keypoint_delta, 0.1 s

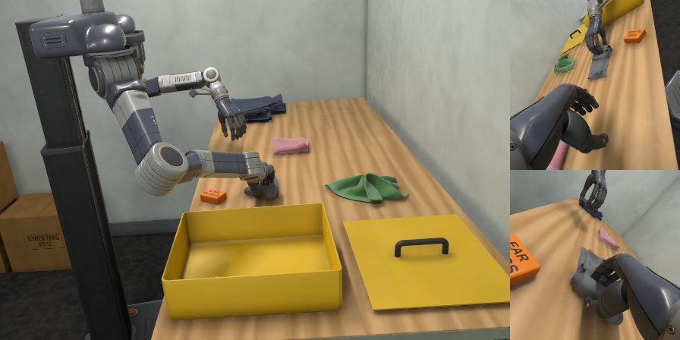R -40 617 1350, 5 94 35, 14 -35 93, 35, tips 15 26 124, 21 75 125, 4 77 125, -12 74 122, -28 76 109. L -138 540 1695, 3 100 -6, -54 7 84, 49, tips 15 -15 124, 21 -79 125, 4 -79 125, -12 -80 122, -28 -82 110. Base. Camera 639, -3 38 93, 100 8 0

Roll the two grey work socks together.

R500502499504497515502498501t500504499i500496500m500497500r500496500l501496500 L500500500503500497498501504t500499500i500500500m500500500r500500500l500500500 B500500500
